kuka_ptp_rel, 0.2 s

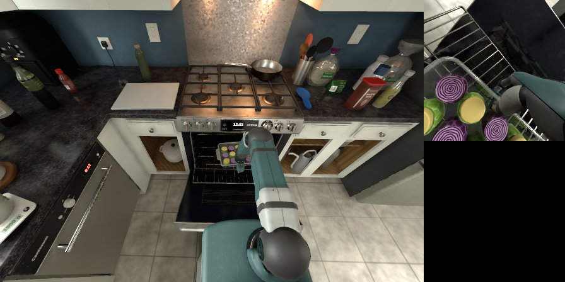R joints 1 81 76 20 172, 623 -19 544, 64 7 -76, -76 -9 -65, 2, tips 16 48 121, 24 66 125, 7 65 124. Torso joints 592. Base. Head 0 50. Camera 19 173 1539, 64 0 -77, 0 -100 0

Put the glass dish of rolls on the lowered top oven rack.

PTP_REL {A1 0.00, A2 1.29, A3 -0.79, A4 -0.99, A5 0.02}
GRIP(0.0)
